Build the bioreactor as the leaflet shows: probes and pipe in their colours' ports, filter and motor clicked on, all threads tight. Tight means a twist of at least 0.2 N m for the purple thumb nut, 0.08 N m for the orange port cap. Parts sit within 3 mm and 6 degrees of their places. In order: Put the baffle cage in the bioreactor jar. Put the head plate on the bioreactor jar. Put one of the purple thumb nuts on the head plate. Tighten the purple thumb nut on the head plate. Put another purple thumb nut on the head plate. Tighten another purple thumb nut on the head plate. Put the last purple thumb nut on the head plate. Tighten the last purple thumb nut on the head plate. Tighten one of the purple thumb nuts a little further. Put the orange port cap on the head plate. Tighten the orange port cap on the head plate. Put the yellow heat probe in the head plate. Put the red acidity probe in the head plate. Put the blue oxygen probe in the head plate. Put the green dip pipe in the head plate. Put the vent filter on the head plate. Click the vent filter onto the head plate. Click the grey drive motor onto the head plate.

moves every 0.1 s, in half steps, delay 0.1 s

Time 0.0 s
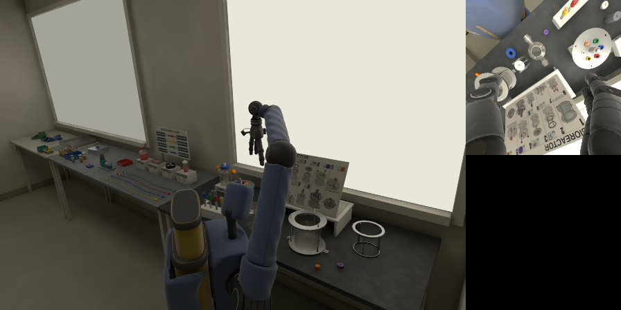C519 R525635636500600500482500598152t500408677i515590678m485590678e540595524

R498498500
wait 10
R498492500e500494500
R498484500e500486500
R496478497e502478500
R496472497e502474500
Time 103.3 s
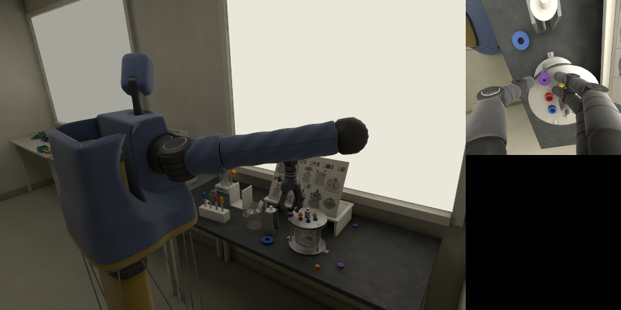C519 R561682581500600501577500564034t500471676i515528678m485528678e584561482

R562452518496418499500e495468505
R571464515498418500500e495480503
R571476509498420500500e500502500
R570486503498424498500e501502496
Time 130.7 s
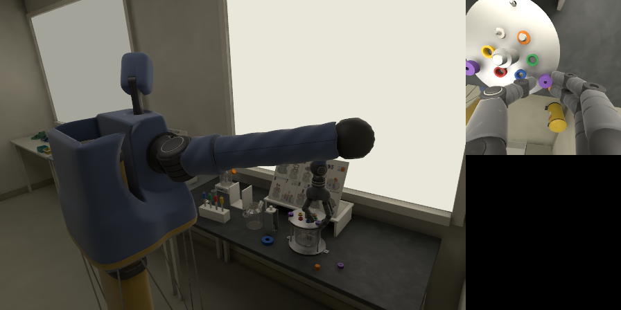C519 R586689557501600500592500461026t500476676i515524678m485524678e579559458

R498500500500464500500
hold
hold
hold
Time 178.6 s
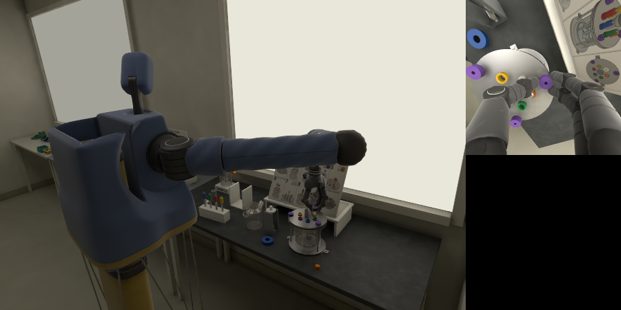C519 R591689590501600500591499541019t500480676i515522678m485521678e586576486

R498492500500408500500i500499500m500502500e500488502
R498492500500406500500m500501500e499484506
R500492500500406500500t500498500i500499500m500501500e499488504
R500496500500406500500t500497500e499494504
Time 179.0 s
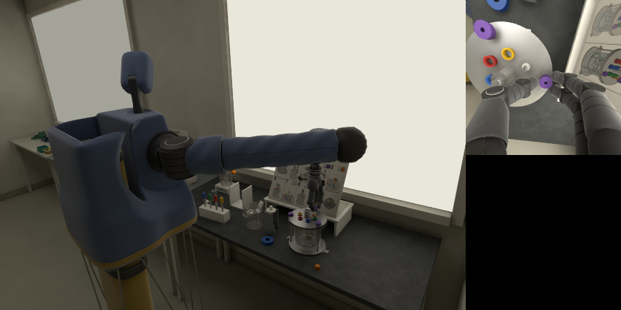C519 R591688590501600500548499588022t500479676i515523678m485523678e586573486

R500496500500404500500t500497501
R500498500500406500500e499492506
R500496502500402500500
R498496502500402500500i500501500e499486506
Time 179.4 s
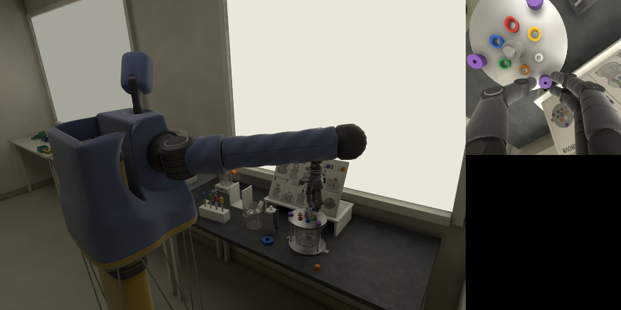C519 R592688590500600500480500598025t500476676i515523678m485523678e586571486

R498496502500402500500
R500496502500402500500
R498498502500402500500e499484506
R498496502500402500500
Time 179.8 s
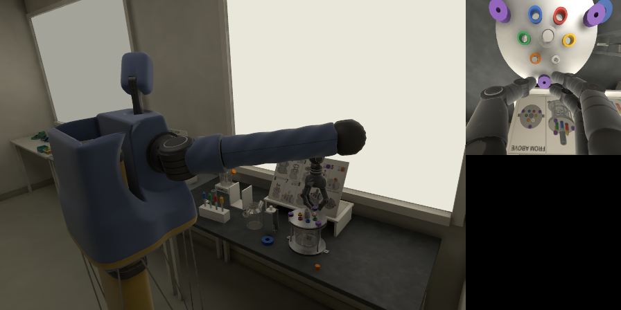C519 R592688590500600500419500559026t500475677i515524678m485523678e586568487

R497494504500402498500
R495496503500400500500
R495498503500402500500e499482510
R496498501500402500500
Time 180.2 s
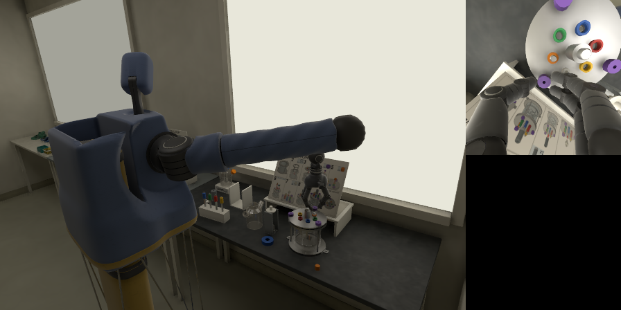C519 R592688591500600500402500480026t500475677i515524678m485523678e585563490

R496496501500404498500
R496496501500402500500
R496496501500400500500e498482512
R494496501500400500500
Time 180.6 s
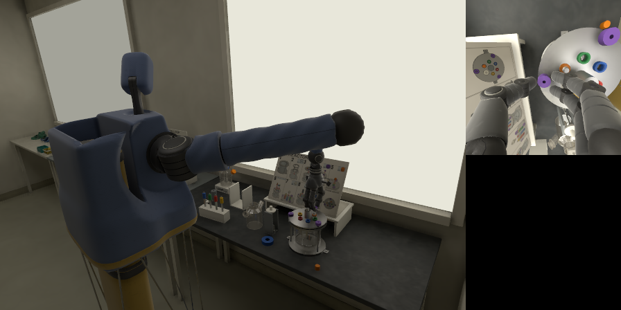C519 R592688591500600501433501426026t500475677i515524678m485523678e585561491

R494496501500400500500
R494496501500402500500e497482508
R494496499500402500500
R494496499500402500500
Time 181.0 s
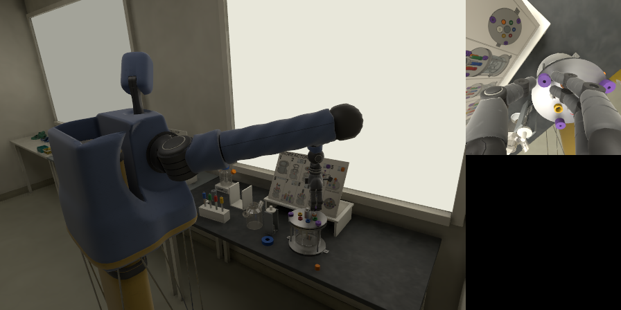C519 R592688591500600500501500400026t500475677i515524678m485523678e584556493

R496498499500402500500e497482508
R496502497500402500500
R496502497500402500500
R496504497500400500500
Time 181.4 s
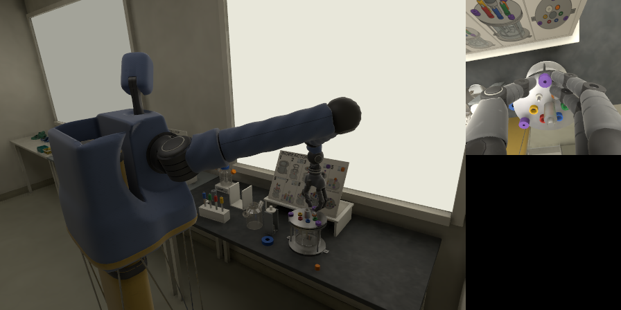C519 R591688591500600500567500426026t500475677i515524678m485523678e584551495

R496504499500402500500e498484516
R496502499500424500500
R496498499500462498500
hold
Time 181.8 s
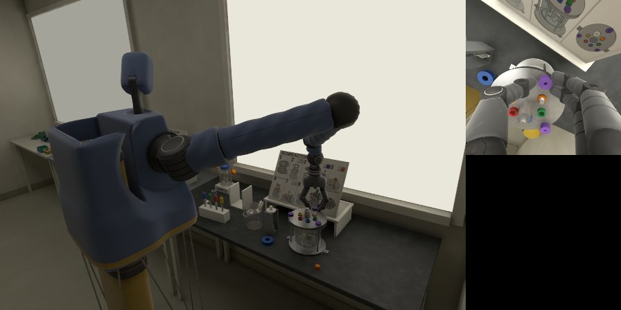C519 R591690591500600500599500485026t500475677i515524678m485523678e583547497

hold
hold
Rt500505500i500496500m500495500
hold
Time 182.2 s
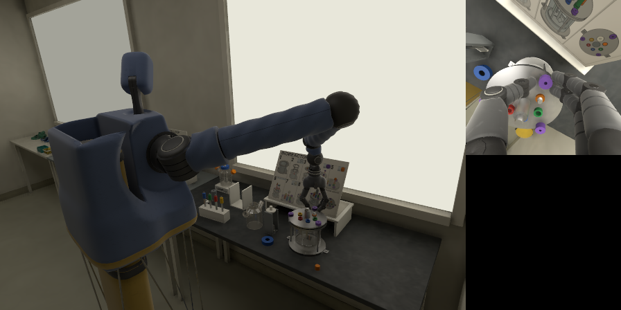C519 R591690590501600500599499489026t500475677i515524678m485523678e583547497

Rt500505500i500496500m500494500
Rt500505500i500501500m500498500
Rt500502499i500499499m500498499
Rt500505498i500496499m500495498
Rt500506497i500493498m500493497
Rm500494498
R498496502500522500500m500494498
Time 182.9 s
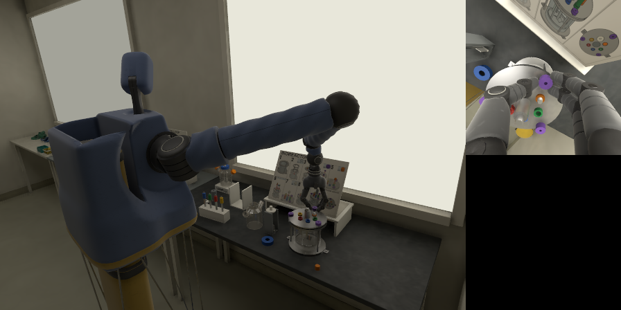C519 R591690590501600500599499489017t500481676i515521678m485519678e583547497

R498496502500562500500t500506498
R498496502500590500500e505524493
R500496502500600500500t500507497i500494498
R500496502500600500500t500509497i500493498m500495498
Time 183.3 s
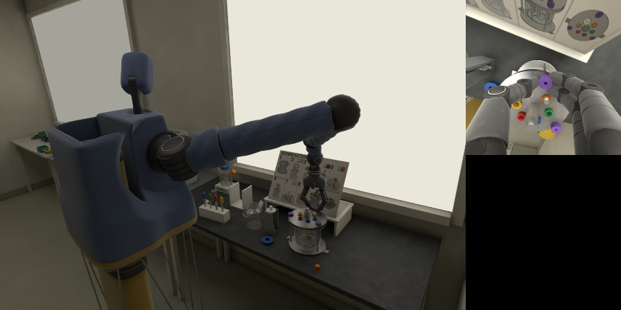C519 R591690591501600500588500452016t500481676i515521678m485517678e583550496

R500498502500600500500m500494498e505526491
R500498502500600498500t500510496
R498496500500600498500
R500496500500602500500e504522488
